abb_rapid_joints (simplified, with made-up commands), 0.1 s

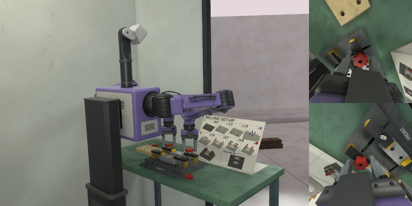R joints 94 38 67 116 -72 -83 -129, 408 -104 103, 0 0 -100, -78 63 0, 56. L joints 104 26 58 112 -67 -73 153, 408 66 102, 0 1 -100, 77 -63 -1, 56. Torso joints 825. Base. Camera -858 -1189 613, 67 73 -13, 73 -68 -4
T_ROB_R: MoveAbsJ [94.5,38.3,66.9,115.9,-71.6,-83.3,-129.2], v10, fine, tool0;
T_ROB_R: g_MoveTo 56.0;
T_ROB_L: MoveAbsJ [103.6,26.3,57.9,112.1,-67.2,-72.9,152.6], v10, fine, tool0;
T_ROB_L: g_MoveTo 55.9;
Set_torso [825.2];
Set_base [0.0,0.0,0.0];

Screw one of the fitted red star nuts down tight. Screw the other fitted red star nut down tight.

T_ROB_R: MoveAbsJ [94.0,38.5,67.4,115.9,-71.9,-83.5,-138.7], v20, fine, tool0;
T_ROB_R: g_MoveTo 16.0;
T_ROB_L: MoveAbsJ [105.0,25.7,56.4,112.3,-67.1,-71.0,161.6], v60, fine, tool0;
T_ROB_L: g_MoveTo 15.9;
Set_base [-0.1,0.0,0.0];
